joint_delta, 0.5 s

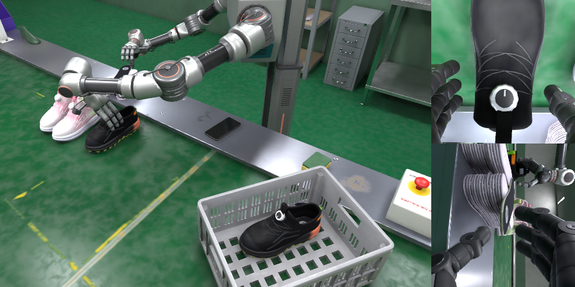R joints 37 35 -45 58 -44 73 77, 629 -188 66, 9 98 -15, 1 15 99, 28, tips 0 -24 145, 23 22 147, 0 22 147, -23 22 147. L joints 74 36 -72 50 -92 97 -33, 650 313 75, -19 -18 -96, 70 -71 -1, 97, tips 0 58 145, 23 -57 147, 0 -57 147, -23 -57 146. Torso joints 641. Camera 312 1411 833, -6 -77 -64, -100 8 0

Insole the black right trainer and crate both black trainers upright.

R488450503486516480475495t500503500i500496500m500496500r500496500 L465490495477492456479492t500493500i500504500m500503500r500505500
